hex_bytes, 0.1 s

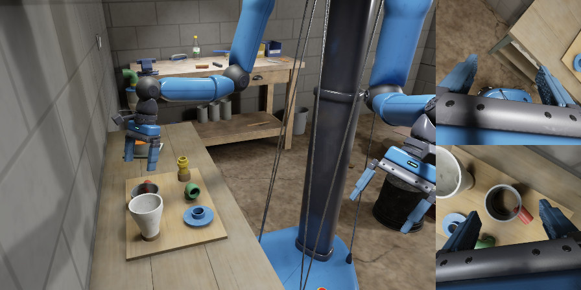R -252 442 789, -19 95 -26, -81 0 59, 94. L 314 387 469, -51 83 -23, -69 -25 68, 94. Base. Camera 615, -1 44 90, 100 3 0

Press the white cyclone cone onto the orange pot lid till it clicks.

8B671C84F82C81478D00D800800800800800800000800800800
